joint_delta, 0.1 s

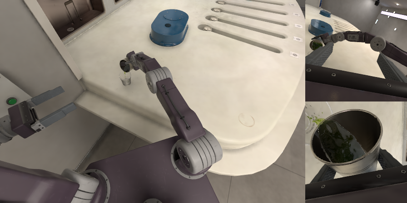R joints -6 76 39 -3 16 80, 782 -109 125, 75 7 -66, 62 29 73, 85. L joints 53 17 127 65 102 42, 349 186 394, 43 -90 -7, -88 -44 18, 110. Torso joints 819. Camera 11 -20 768, 52 -17 -84, -30 -95 0

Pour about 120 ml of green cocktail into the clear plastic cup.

R493493508431504554490 L501500500499500499500
